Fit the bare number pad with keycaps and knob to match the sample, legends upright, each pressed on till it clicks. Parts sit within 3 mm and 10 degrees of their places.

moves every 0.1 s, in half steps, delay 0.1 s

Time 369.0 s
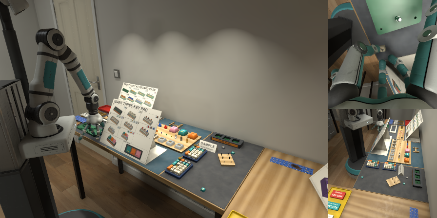C520 R383648550499600500594501465027t500479647i612464630m512517647r487517647l387463629e362497503

R504520507
R505524504
R502524499
R499518498
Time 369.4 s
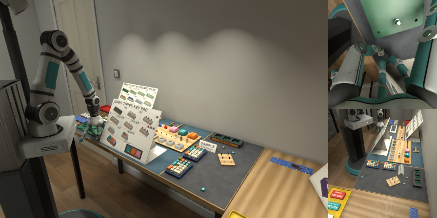C520 R384654551499600500594501465027t500479647i612464630m512517647r487517647l387463629e365500509

R499510498
hold
hold
Rt500502500m499499500r501499500
Rt500505500m497496500r503496500
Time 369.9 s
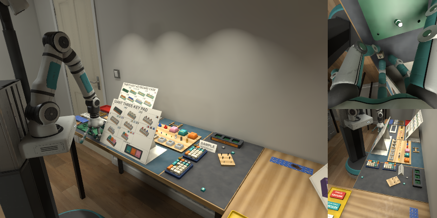C520 R384655551500600500594501465027t500479647i612464630m512517647r487517647l387463629e366500510

Rt500505500
Rt500505500m497496500r503496500
Rt500505500m497496500r503496500
Rt500501499m499499499r501499499
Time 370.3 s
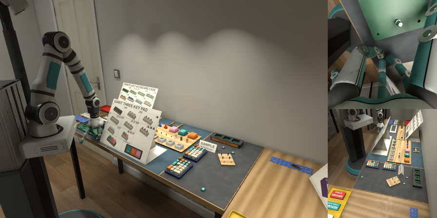C520 R384655551500600500594501465016t500485647i612464630m509513647r490513647l387463629e366500510

Rt500501499i500500499m499499499r501499499l502501502
Rt500501499m499499499r501499499
Rt500502500i499500500l503501503
hold
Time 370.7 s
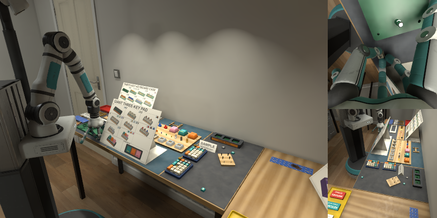C520 R384655551499600500594501465013t500486646i608465633m508512646r491513646l389464631e366500510

hold
Rr501498500l500500499
Rl499500499
Rl499500499
Rl501500501
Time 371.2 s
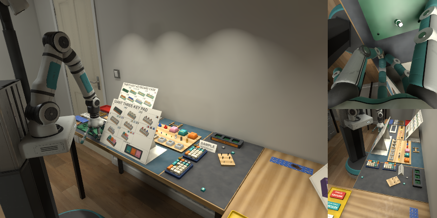C520 R384655551499600500594501465012t500486647i606465635m508511646r492512647l389464631e366500510

hold
hold
R499498498
R499496498
R499494498
